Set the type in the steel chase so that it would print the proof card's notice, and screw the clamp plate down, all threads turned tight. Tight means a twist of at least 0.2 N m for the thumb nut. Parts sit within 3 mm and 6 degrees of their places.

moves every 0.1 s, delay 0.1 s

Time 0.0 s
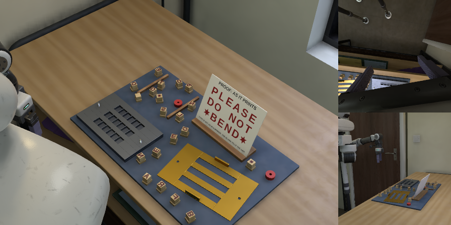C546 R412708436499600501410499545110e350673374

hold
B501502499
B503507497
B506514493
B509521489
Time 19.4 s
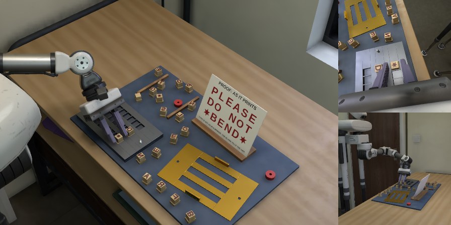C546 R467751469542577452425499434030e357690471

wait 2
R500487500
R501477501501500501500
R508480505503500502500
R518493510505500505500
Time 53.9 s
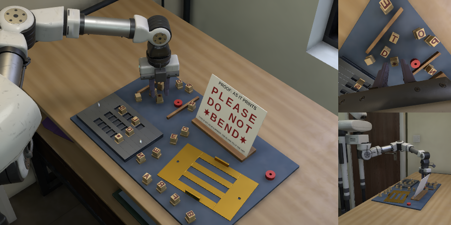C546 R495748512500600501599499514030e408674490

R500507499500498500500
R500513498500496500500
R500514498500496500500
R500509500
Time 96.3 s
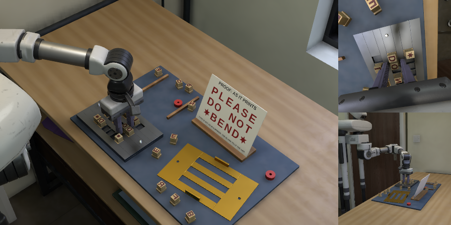C546 R470751480501600500426501433030e380682485

R500478502500498501500
R502480510501491501500
R505492521500480500500
R509500538500463500500
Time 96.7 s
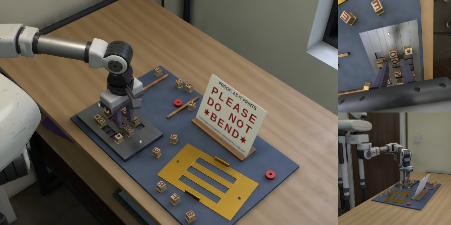C546 R471744482500600501431501428030e381678485

R511501553500449500500
R513500561500442500500
R513501561500443500500
R511504548501454500500
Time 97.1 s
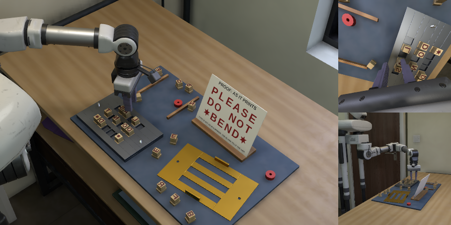C546 R474744500500600500483500402030e385678486

R507507533501468501500
R504507516501484500500
R502507506500494500500
hold
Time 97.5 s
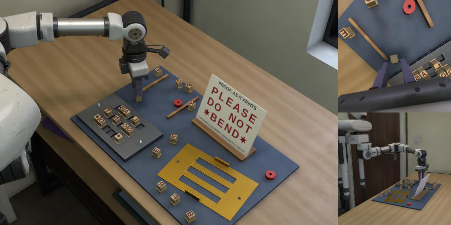C546 R478746514500600500531500405030e392678488

hold
hold
R500507499501503500500
R500513499501504500500
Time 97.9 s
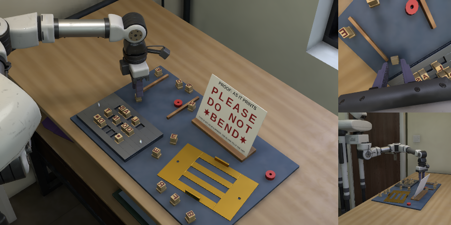C546 R478748514500600501530501405030e392679488

R500514499500504500500
R500509499
R500505499
hold
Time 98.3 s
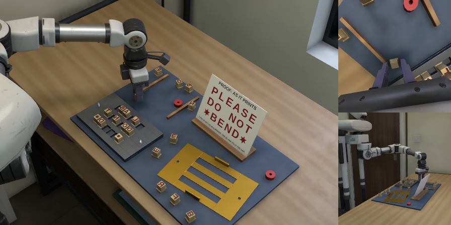C546 R478752514500600501527501404030e392681489

hold
R500500500500500500470
hold
hold
hold
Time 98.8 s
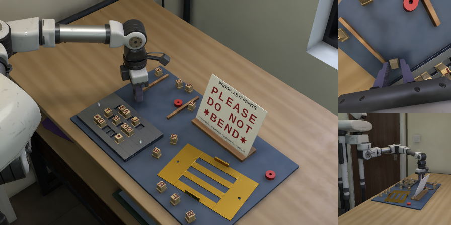C546 R478752514500600501527501404020e392681489

hold
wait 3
R500490500
R500480499500501500500
R497474492500508500500
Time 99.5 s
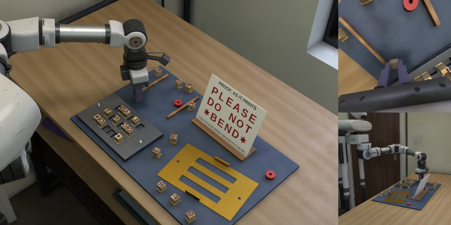C546 R478750514500600501527501404016e392680488

R493476482500519500500
R487484466500535500500
R484493453500549500500e474500491
R481499446500556500500
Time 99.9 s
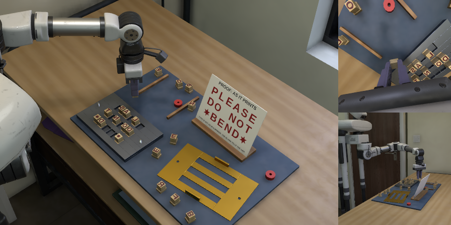C546 R475742507500600501502501400016e387676487

R481500447499556500500
R484500458499545501500
R489501471499531501500
R495508486499515500500
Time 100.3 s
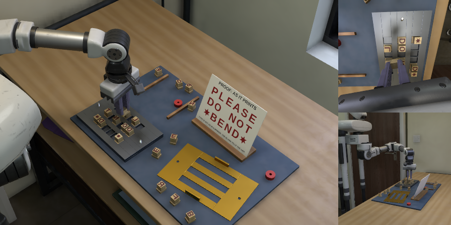C546 R468742486500600501432501427016e377677483

R498515495499506500500
R500515499
R500509500500500500500
R501504500
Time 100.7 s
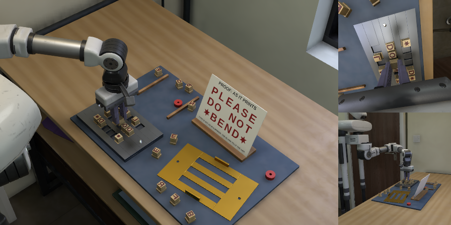C546 R467747483500600500425500434016e377679483

hold
hold
hold
R500501500
R500503500
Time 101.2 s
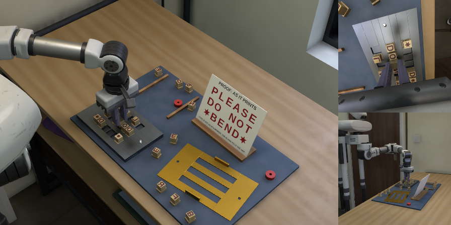C546 R467748483500600501426500433016e377680483

R500505500
R500506500
hold
hold
